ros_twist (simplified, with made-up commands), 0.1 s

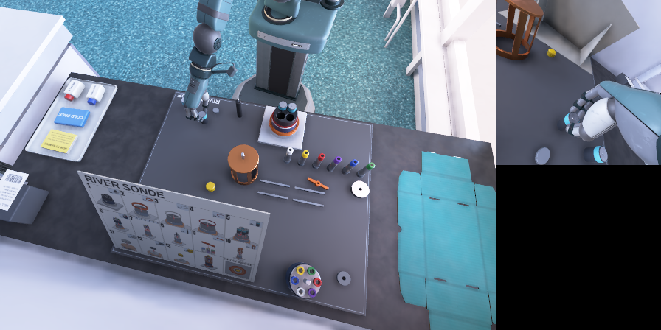R 556 -109 65, 0 0 -100, 97 -25 0, 18, tips 14 28 124, 25 62 126, 6 61 125. Base. Camera 909 216 732, -33 -15 -93, -36 93 -2

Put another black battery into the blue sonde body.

twist: {linear: {x: -0.023, y: 0.091, z: 0.106}, angular: {x: 0.00, y: 0.00, z: 0.17}}
gripper: {position: 0.003}
thumb: {thumb_x: 0.000, thumb_y: 0.000, thumb_z: 0.000}
index: {index_x: 0.000, index_y: 0.000, index_z: 0.000}
middle: {middle_x: 0.000, middle_y: 0.000, middle_z: 0.000}
cmd_vel: {linear: {x: 0.000, y: 0.000}, angular: {z: 0.00}}
